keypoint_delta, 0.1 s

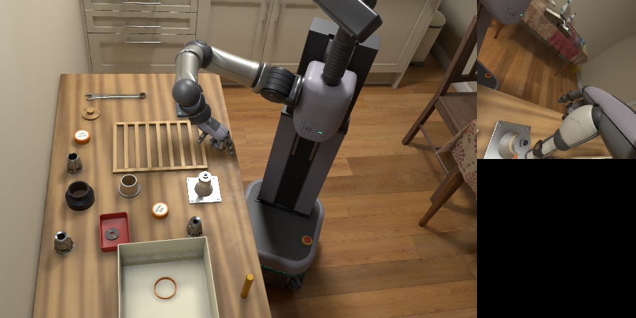R 65 980 887, 0 100 0, 94 0 -34, 60, tips 13 -10 103, 13 88 104, 6 37 62, -9 34 55. Base. Camera 1164, 10 75 65, 99 -13 0

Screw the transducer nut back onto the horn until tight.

R504493506497500502505499499t500500500i500501500m500500500r500500500 B500500500
